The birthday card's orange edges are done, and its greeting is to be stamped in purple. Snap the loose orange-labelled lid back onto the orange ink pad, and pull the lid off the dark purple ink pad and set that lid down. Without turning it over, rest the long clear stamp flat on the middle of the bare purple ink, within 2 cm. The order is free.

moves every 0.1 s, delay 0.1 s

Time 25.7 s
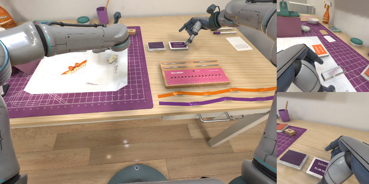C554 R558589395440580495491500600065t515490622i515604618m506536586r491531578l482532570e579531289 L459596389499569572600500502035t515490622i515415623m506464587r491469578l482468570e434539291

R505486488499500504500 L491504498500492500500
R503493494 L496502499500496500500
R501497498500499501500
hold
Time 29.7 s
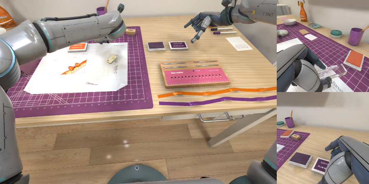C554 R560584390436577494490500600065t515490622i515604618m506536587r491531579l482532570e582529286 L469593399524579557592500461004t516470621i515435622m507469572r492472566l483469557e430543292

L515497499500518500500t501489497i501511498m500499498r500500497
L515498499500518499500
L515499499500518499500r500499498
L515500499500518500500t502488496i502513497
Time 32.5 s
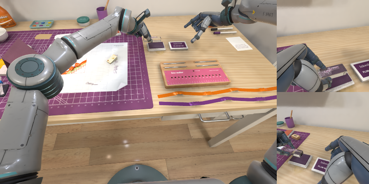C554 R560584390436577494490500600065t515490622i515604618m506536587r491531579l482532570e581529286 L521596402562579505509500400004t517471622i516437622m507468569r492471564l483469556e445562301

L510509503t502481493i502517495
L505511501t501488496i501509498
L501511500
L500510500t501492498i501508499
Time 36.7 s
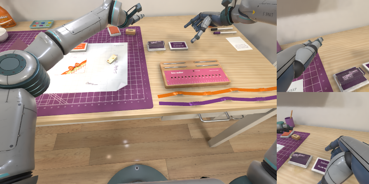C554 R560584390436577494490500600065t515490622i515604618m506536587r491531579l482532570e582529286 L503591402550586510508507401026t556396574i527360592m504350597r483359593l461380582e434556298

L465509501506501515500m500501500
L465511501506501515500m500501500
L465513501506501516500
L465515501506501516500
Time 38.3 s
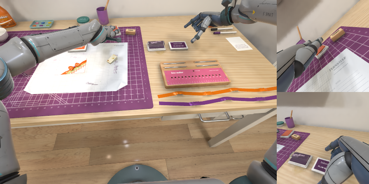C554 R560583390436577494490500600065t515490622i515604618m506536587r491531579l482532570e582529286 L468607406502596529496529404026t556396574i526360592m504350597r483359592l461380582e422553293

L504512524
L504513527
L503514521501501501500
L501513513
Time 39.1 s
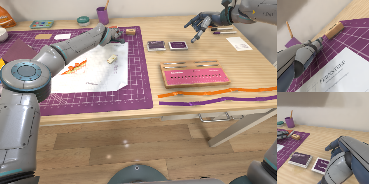C554 R560584390436577494490500600065t515490622i515604618m506536587r491531579l482532570e582529286 L470618417501596529496529404027t556396574i526360591m504349595r483358592l461380582e435564300

L504507488500494500500i501500500m500502502
L505505485499493500500i501500500
L504504483499492500500
L504504482499491500500r500502502
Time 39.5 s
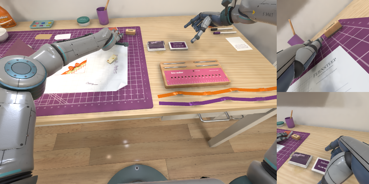C554 R560584390436577494490500600065t515490622i515604618m506536587r491531579l482532570e582529286 L472618412498595531506531405028t556396574i527358590m505348594r483357591l461380582e433559299

L504503483499491500500r499502503
L505503483498492500500i500501502m500504504
L504503484498493500500m500504505r499502503
L503503486498494499500i500502503m500504504
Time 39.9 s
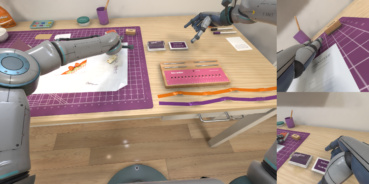C554 R560584390436577494490500600065t515490622i515604618m506536587r491531579l482532570e582529286 L474618405494595530517531406028t556396574i527358590m505349594r482357592l461380582e433554298

L502503492498496499500i500503504m499504505r500504504
L500504497498498500500
Lm499504506r500503503
Li500503503m499503504r500502502
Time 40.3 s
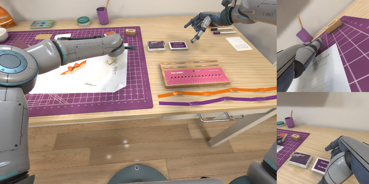C554 R560584390436577494490500600065t515490622i515604618m506536587r491531579l482532570e581529286 L474618403493595530520531407027t556396574i527359592m505349595r482359593l461380582e433553297

L500503498m499505506r500502503
L500494499m499503504
L499485499498499499500m499504504r500502502
L494477497501496497500i500500501m500503503r500500499
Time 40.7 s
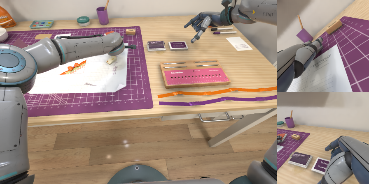C554 R560584390436577494490500600065t515490622i515604618m506536587r491531579l482532570e582529286 L474615403494595529520530407024t556396574i527362594m504352599r482360595l461380582e433551296

L489474495503493495500i500498498m500499499r500498498
L483478494505490493500m501498497r500498498
L480484493506487491500m500497497
L479486492507486490500i500499499e482494490
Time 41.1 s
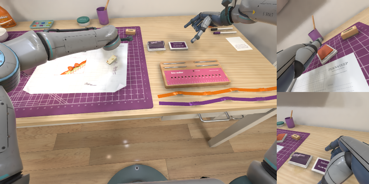C554 R560584390436577494490500600065t515490622i515604618m506536587r491531579l482532570e582529286 L468606401499594535537533413026t556396574i527360592m504351598r482358593l461380582e428545293

L478486492507486490500m500499499r500499499
L478486492507486490500
L478487492507486490500m500500499
L479490491507486490500m500501500
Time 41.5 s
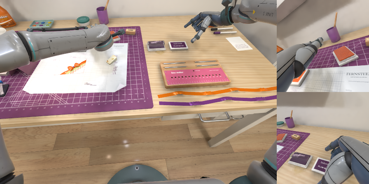C554 R560583390436577494490500600065t515490622i515604618m506536587r491531579l482532570e582529286 L458599397504589546560535428026t556396574i527359592m504350597r482358592l461380582e421543288

L479492492507486490500i500501500
L478493492507485490500
L478494492507486491500
L479496492507486491500
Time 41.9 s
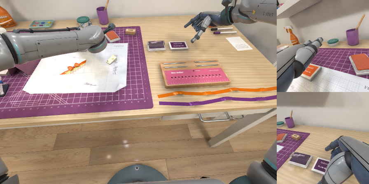C554 R560583390436577494490500600065t515490622i515604618m506536587r491531579l482532570e582529286 L449595394506582557578531446025t556396574i527360592m504351597r482358592l461380582e416542285

L479498492507486490500i500500501m500500501
L480499492507486490500
L479500492507486490500m500499500
L479500492507486491500i500500499
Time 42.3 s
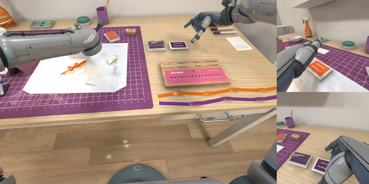C554 R560583390436577494490500600065t515490622i515604618m506536587r491531579l482532570e582529286 L439595391505574567592523468026t556396574i527360593m504351598r482358592l461380582e412542282

L479501492507486491500i500500499
L480503492507486490500
L479504492507485490500
L480504493507486491500i500500501
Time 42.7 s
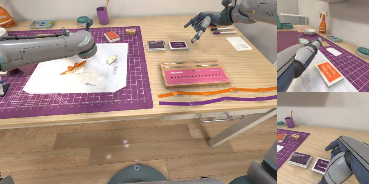C554 R560583390436577494490500600065t515490622i515604618m506536587r491531579l482532570e582529286 L430595388500566575599511491026t556396574i527360592m504350597r482358592l461380582e409543280

L482504493507487492500e492508498
L486503494505490493500e493507498
L491502497503494495500
L495500499502497498500i500500499
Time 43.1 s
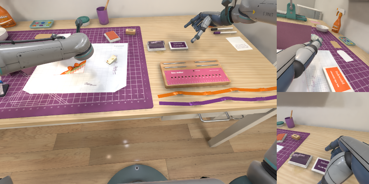C554 R560583390436577494490500600065t515490622i515604618m506536587r491531579l482532570e582529286 L423596385495560579600500506026t556396574i527360593m504350597r482358592l461380582e406545279

hold
hold
hold
Lt503502501i499501502m500501501
Lt518519511i496509510m499519516r500505506l500501500
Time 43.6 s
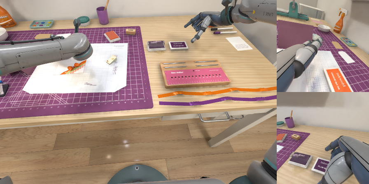C554 R560583390436577494490500600065t515490622i515604618m506536587r491531579l482532570e582529286 L423596385494560580600500507026t556396574i527360592m504350597r482358592l461380582e406546279

Lt521547529i492519518m499564526r502541525l501517514
Lt501574543i491527521m501595507r506588515l509554520
Lt459589540i492526517m502590479r508598486l517577501
Lt442573523i496520510r507572463l518569480
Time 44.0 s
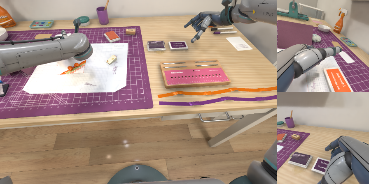C554 R560583390436577494490500600065t515490622i515604618m506536587r491531579l482532570e582529286 L423596385494560580600500507036t565464617i517386614m505441613r487437613l463430602e406545279

Lt453541507m501520480l518536474
Lt478522497m501506492l511510481
Lt491509497m501504492r500501497l503503492
L500503503498500500500t495505497r500501497l502501497
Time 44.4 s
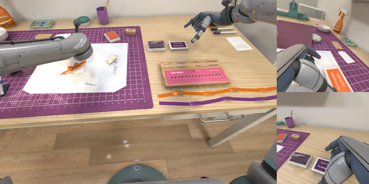C554 R560583390436577494490500600065t515490622i515604618m506536587r491531579l482532570e582529286 L423596385494560580600500507064t518509624i516397618m506462591r491468580l481467574e406545279

L499507508495500499500l502501497
L499511512493501499500
L498515515492502500500l501500498
L499516514493502500500
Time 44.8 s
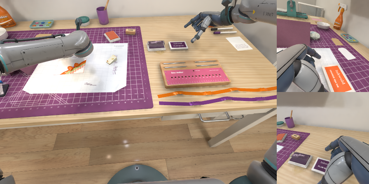C554 R560583390436577494490500600065t515490622i515604618m506536587r491531579l482532570e582529286 L423601390496567574600500505064t515510622i516397618m506463587r491469578l482468571e409548283

L499515510495501500500
L499514506
L499513504
L500510503
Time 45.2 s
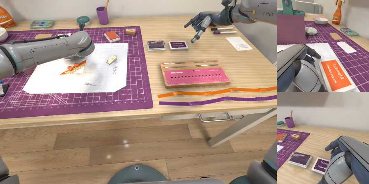C554 R560583390436577494490500600065t515490622i515604618m506536587r491531579l482532570e582529286 L422607393497570571600500504065t516510622i516397618m506463587r491469578l482468571e411551286

Lt499500500
hold
Lt497500500
hold
L500503501t498495501i500503501
L500502501t498484502i500512503m500501497r500501497l501500498
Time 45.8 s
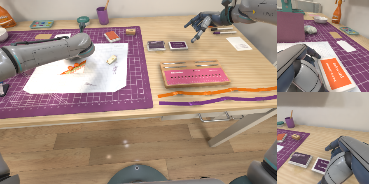C554 R560583390436577494490500600065t515490622i515604618m506536587r491531579l482532570e582529286 L422608394498570571600499504065t517510622i516397618m506463587r491469578l482468571e411551287

L500501501t498476502i500520504m500502496r500501496l502501496
Lt499465501i501529504m500502496r500501496
L499497500t499466501m500502496r500501496l502501496
L500488500500500500500t499465500i501529503m500502496r500501496l502501496
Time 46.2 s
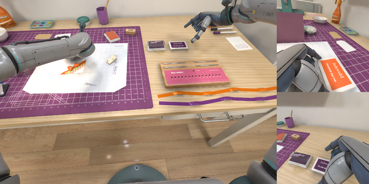C554 R560583390436577494490500600065t515490622i515604618m506536587r491531579l482532570e581529286 L422607394497570571600500504059t517507622i516401620m506465583r492470575l483469567e411551287

L502484503500504500500m500501496r500501496
L505490505499510500500t501468495i500528500m500501496r500501496l501501496
L506496507499513500500t501481494i500518498m500501496r500501496l501501496
L507498508500514500500t500490496i500510499m501501496r500501496
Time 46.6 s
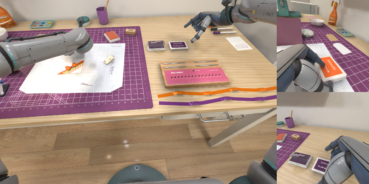C554 R560583390436577494490500600065t515490622i515604618m506536587r491531579l482532570e581529286 L424602395504571570600500494008t516472621i517432623m506467578r492471571l484470562e409550284

L509498508500515500500t498521502i498480500m500499504r500499503l499497510
L509499508500516500500t498531503i498471500l498497508
L506500506501513499500t499526502r500499504l499497510
Lt500513500m500499503r499499503l500499504
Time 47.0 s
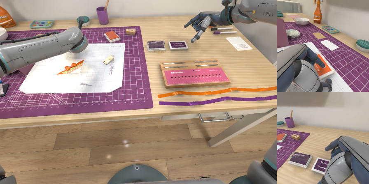C554 R560583390436577494490500600065t515490622i515604618m506536587r491531579l482532570e582529286 L428602399519571568596500473032t515488622i515416623m507466580r492470574l482468567e405552282

Lm500497506r499499503
Lt500505500i500496499
L497499498500498500500t500515500i501487497r500499501l500499501
L492498495501495499500
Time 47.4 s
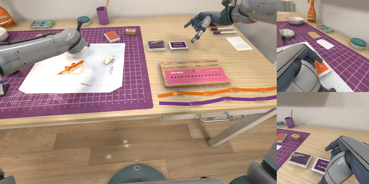C554 R560583390436577494490500600065t515490622i515604618m506536587r491531579l482532570e582529286 L429602399521570568595500470046t515497622i515408622m506464586r491469577l482468570e405552282

L489497493501493498500
L488496492501492498500
L488497491501491499500
L488498491501491499500
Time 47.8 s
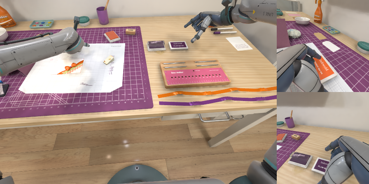C554 R560583390436577494490500600065t515490622i515604618m506536587r491531579l482532570e582529286 L424600396516569571598498480065t515510622i516397619m506463587r491468578l481467570e404551280

L487499491501491499500
L486501492501491498500
L488501493501492498500
L491501494501494499500
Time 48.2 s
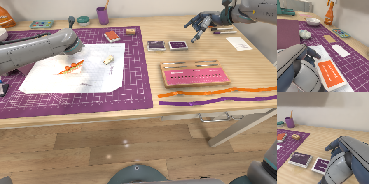C554 R560583390436577494490500600065t515490622i515604618m506536587r491531579l482532570e582529286 L418600392508567574600496494065t515510622i516397619m506463587r491468578l481467570e403550278

L494501496501496500500
L497501498500498500500
hold
hold
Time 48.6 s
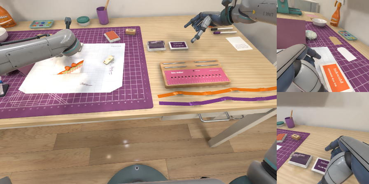C554 R560583390436577494490500600065t515490622i515604618m506536587r491531579l482532570e582529286 L415600391504567574600495499065t515510622i516397619m506463587r491468578l481467570e402550278

L501505505498500500500
L500510509496500500500
L500512509496500500500
L500513507497500500500
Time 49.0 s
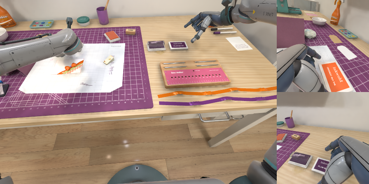C554 R560583390436577494490500600065t515490622i515604618m506536587r491531579l482532570e581529286 L415603393504569572600495499065t515510622i516397619m506463587r491468578l481467570e405551281

L500512505
L500512503
L500507502
hold
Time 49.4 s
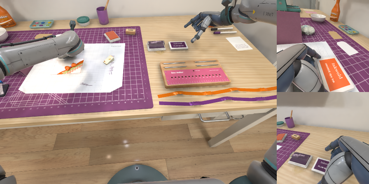C554 R560583390436577494490500600065t515490622i515604618m506536587r491531579l482532570e581529286 L415608395504571571600495499065t515510622i516397619m506463587r491468578l481467570e406553283

Ll501500501
hold
Lt500498500
L500502500t500490502i500508502m500501499r500501498l501500499
L500501500t500488502i500510503m500502496r500501496l501501496
Lt500487502i500511503
Lt500487502i500511503m500502496r500501496l501501496
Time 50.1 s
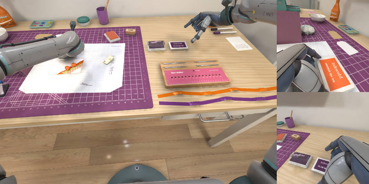C554 R560583390436577494490500600065t515490622i515604618m506536587r491531579l482532570e582529286 L415608395504571570600495499061t515508622i516399619m506465585r492469576l482468568e406553283

Lt500484502i500513503m500502496r500501496l501501496
L500500501t500482502i499515503m500502496r500501496
L500493501t500481502i499516503m500501496r500501496l501500496
L501485501500502500500t501480501i500517503m500501496r500501496l501500497
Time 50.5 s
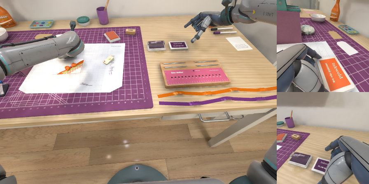C554 R560583390436577494490500600065t515490622i515604618m506536587r491531579l482532570e582529286 L415607395504571570600495499059t515508622i515400620m507467579r492470571l483469563e406552283

L504483503500506500500t501478501i501518503m500501496r500501496l501500497
L508487505500509500500t501477501i501519503m500501496r500501496l501500497
L511494507500512500500t500476501i500520503m500500496r500501496l501500497
L512498508501514500500
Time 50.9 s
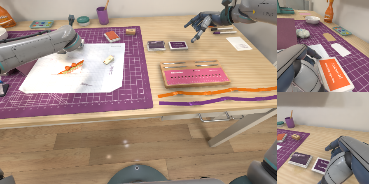C554 R560583390436577494490500600065t515490622i515604618m506536587r491531579l482532570e582529286 L419601397513571569599495486058t515507622i516400620m507468574r492472567l483469559e405551281

L511500508501515500500i500521503m500500497r500500497
L512500508500515499500m500500497r500500497l500500499
L512500508500515499500
L512500508500515500500
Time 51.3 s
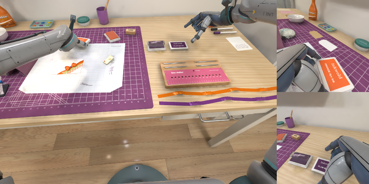C554 R560583390436577494490500600065t515490622i515604618m506536587r491531579l482532570e582529286 L425601401528571565593495465058t515507622i515400620m507468571r492472565l483469557e402554280

L512500508500515500500
L512500508500515500500
L512499509500515500500
L512500509500515500500e500510504
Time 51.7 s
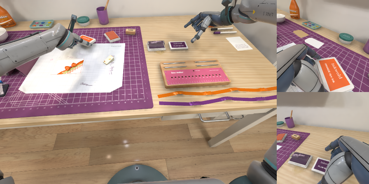C554 R560583390436577494490500600065t515490622i515604618m506536587r491531579l482532570e582529286 L431601404542571557583495445058t515507622i515400620m507468570r492472564l483469557e402556281

L513500509500515500500
L512501508500514500500
L513500509500515500500
L512499509500515500500
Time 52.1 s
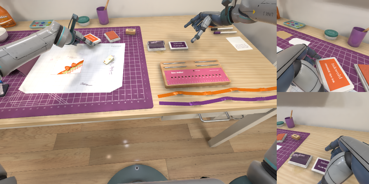C554 R560583390436577494490500600065t515490622i515604618m506536587r491531579l482532570e582529286 L437601407553571546569495427058t515507622i515400620m507468570r492472564l483469557e403560283

L512499509500514500500
L511500508500514500500
L510500507500511500500
L506500505501508499500
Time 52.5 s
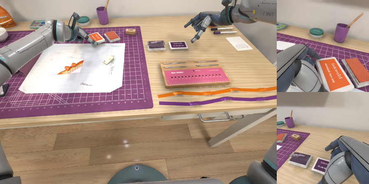C554 R560583390436577494490500600065t515490622i515604618m506536587r491531579l482532570e582528286 L442601411561571535553495415058t515507622i515400620m507468570r492472564l483469557e407564287

L504500502
L500500500500501500500
hold
L500500500
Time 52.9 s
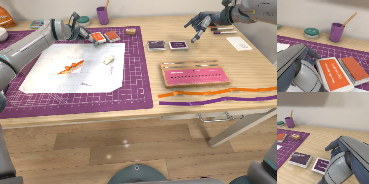C554 R560583390436577494490500600065t515490622i515604618m506536587r491531579l482532570e582529286 L443601411563570532550495413058t515507622i515400620m507468570r492472564l483469557e408565288

L501500501
L507500505
L515499511501501499500
L524499517502501499500
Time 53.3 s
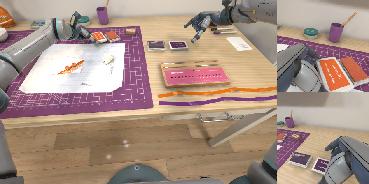C554 R560583390436577494490500600065t515490622i515604618m506536587r491531579l482532570e582529286 L446601413564570532549495413058t515507622i515400620m507468570r492472564l483469557e411566290

L528499521502501499500
L529498522502501499500
L527498521502501498500
L518503514
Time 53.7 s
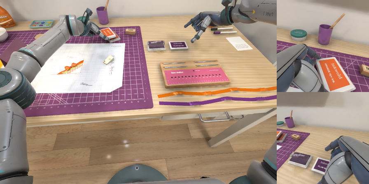C554 R560583390436577494490500600065t515490622i515604618m506536587r491531579l482532570e581528286 L458600422566568533547496412058t515507622i515400620m507468570r492472564l483469557e425569298

L509508507
L502505503
L501502501501500500500
hold
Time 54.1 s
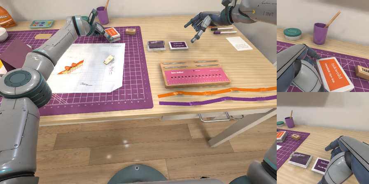C554 R560583390436577494490500600065t515490622i515604618m506536587r491531579l482532570e582529286 L461602424566567533547497412058t515507622i515400620m507468570r492472564l483469557e429571299

hold
L499503500
L499505500
L500507500
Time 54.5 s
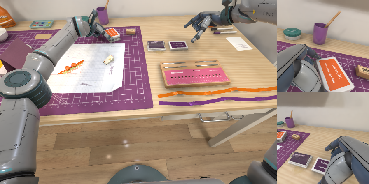C554 R560583390436577494490500600065t515490622i515604618m506536587r491531579l482532570e582529286 L460604424566567533547497412058t515507622i515400620m507468570r492472564l483469557e429572299

L500506500t501482502i501516503
L500504500t500494501i500505501
Lt500501500i500499500r499500500
Lt499501500r500500501
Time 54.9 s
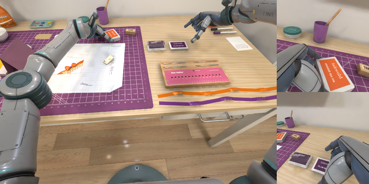C554 R560583390436577494490500600065t515490622i515604618m506536587r491531579l482532570e582529286 L460605424566567534547497412060t516508622i516398619m507468570r492472564l483469557e429572299

L500500500r501500500
L500494499r500500499
L500488497r500500499
L500482494i500502500
L499481491
